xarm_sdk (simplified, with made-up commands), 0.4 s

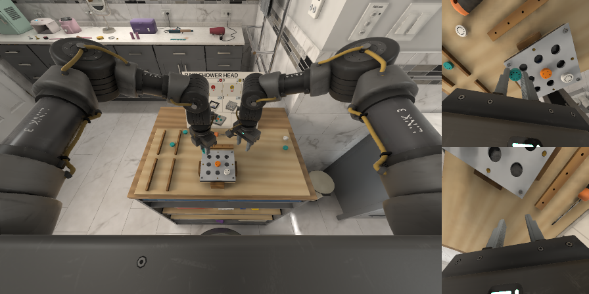R 526 -103 105, -1 0 -100, 71 70 -1, 41. L 492 71 119, 0 0 -100, -71 -70 0, 25. Base. Head 0 54. Camera 123 0 655, 58 0 -81, 0 -100 0
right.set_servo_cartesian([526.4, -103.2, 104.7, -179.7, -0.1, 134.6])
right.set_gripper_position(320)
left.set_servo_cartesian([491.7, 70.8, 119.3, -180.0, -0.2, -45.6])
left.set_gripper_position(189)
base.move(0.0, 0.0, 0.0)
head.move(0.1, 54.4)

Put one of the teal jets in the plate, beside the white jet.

right.set_servo_cartesian([612.9, -157.4, 81.4, -179.8, 0.0, 134.6])
left.set_servo_cartesian([412.1, 20.8, 117.7, -180.2, 0.1, -45.6])
left.set_gripper_position(144)
